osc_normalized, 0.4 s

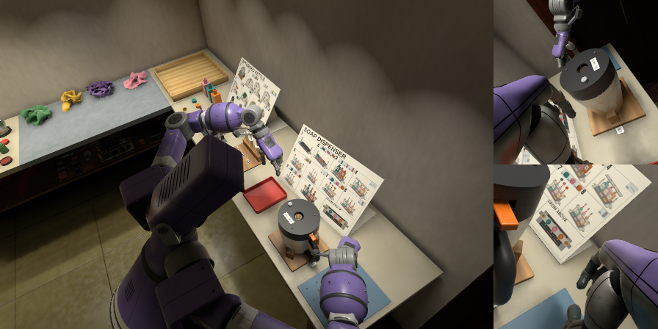R 529 -201 117, 0 0 -100, 87 50 0, 13, tips 17 27 106, 17 67 108, 6 44 74, -10 41 66. L 483 184 261, 1 0 -100, -18 98 0, 45, tips 15 -6 124, 15 -88 125, 7 -44 74, -10 -40 66. Base. Camera 105 -502 1151, 26 63 -74, 87 -48 -11

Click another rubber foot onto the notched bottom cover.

[0.087, -0.375, -0.379, 0.004, 0.010, 0.006, 0.72, 0.000, 0.000, 0.000, 0.000, 0.000, 0.000, 0.000, 0.000, 0.000, 0.000, 0.000, 0.000, 0.000, 0.000, 0.000, 0.000, 0.000, 0.000, 0.06, 0.000, 0.000, 0.000, 0.000, 0.000, 0.000, 0.000, 0.000, 0.000, 0.000, 0.000, 0.000, 0.000, 0.000, 0.000]
